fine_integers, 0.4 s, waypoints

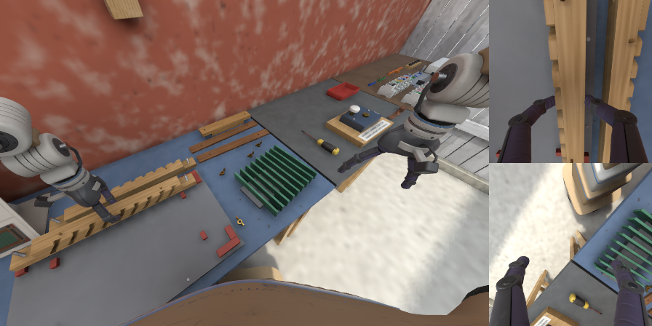R 307 -361 190, 0 0 -100, 42 91 0, 126, tips 0 -74 146, 0 74 147. L 346 357 69, -1 0 -100, 88 48 -1, 38, tips 0 27 145, 0 -28 146. Base. Camera 97 -8 529, 64 -7 -76, -10 -99 0
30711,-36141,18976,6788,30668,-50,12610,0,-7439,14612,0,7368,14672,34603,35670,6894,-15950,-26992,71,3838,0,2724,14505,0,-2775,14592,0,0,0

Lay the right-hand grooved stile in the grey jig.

30687,-36120,18992,6559,30717,-35,12610,0,-7436,14613,0,7361,14675,34636,35595,6313,-16014,-27095,374,2383,0,352,13625,0,810,13092,15,9,-3
